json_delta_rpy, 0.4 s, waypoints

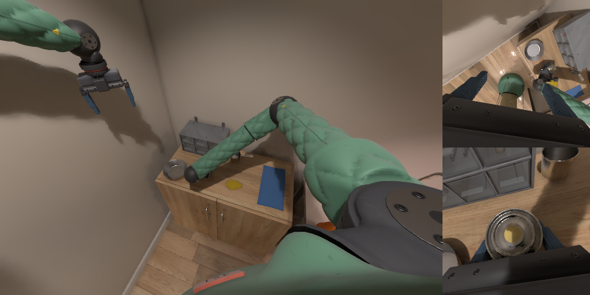R 720 -220 37, 50 -50 -71, -70 -71 0, 73. L 780 82 524, 0 0 -100, 0 -100 0, 110. Camera 141 -36 845, 63 -31 -71, -44 -90 0

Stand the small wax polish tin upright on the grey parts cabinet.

{"right": {"position": {"x": 14.9, "y": 3.0, "z": 153.9}, "grip": 0.57}, "left": {"position": {"x": -0.7, "y": -0.3, "z": 0.6}, "rotation": {"roll": 0.0, "pitch": -0.1, "yaw": 0.0}}}
